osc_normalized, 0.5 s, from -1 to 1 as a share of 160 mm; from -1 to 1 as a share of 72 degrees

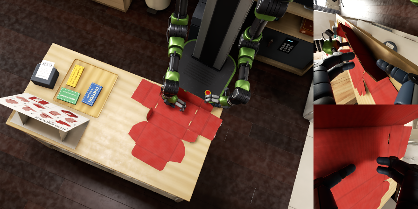R 554 54 790, 2 56 -83, -5 83 56, 43, tips 0 -30 129, 12 30 130, -12 30 130. L 445 180 822, 31 -79 -53, -19 49 -85, 45, tips 0 32 130, 12 -30 130, -12 -30 130. Base. Camera 1128 227 2548, -28 -16 -95, -52 85 1

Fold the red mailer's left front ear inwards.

[0.002, 0.004, -0.003, 0.000, 0.000, 0.000, 0.06, 0.000, -0.006, 0.001, 0.000, 0.000, 0.000, 0.000, 0.000, 0.000, 0.233, -0.047, 0.090, 0.003, 0.003, -0.156, 0.29, 0.000, 0.000, 0.000, 0.000, 0.000, 0.000, 0.000, 0.000, 0.000, 0.000, 0.000, 0.000]
